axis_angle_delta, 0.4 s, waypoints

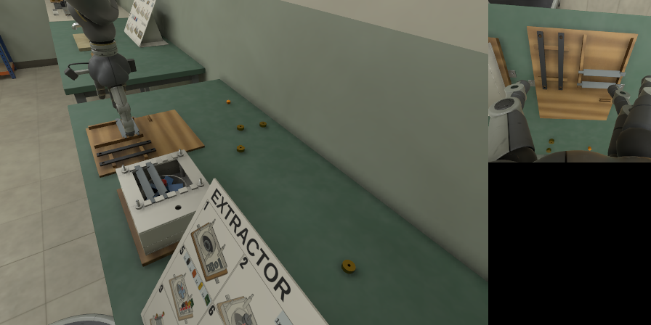R 471 363 113, 0 1 -100, 6 100 1, 150, tips 0 -88 176, 30 124 157, 0 85 178, -30 125 157. Base. Camera 344 -406 511, 48 62 -63, 81 -58 5

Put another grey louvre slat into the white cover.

position: 0.4 8.5 -2.2; rotation: 0.86 -0.47 0.19 0.4; gripper: 14.9; thumb: 0.0 0.0 0.0; index: 0.0 0.0 0.0; middle: 0.0 0.0 0.0; ring: 0.0 0.0 0.0
base: 0.0 0.0 0.0
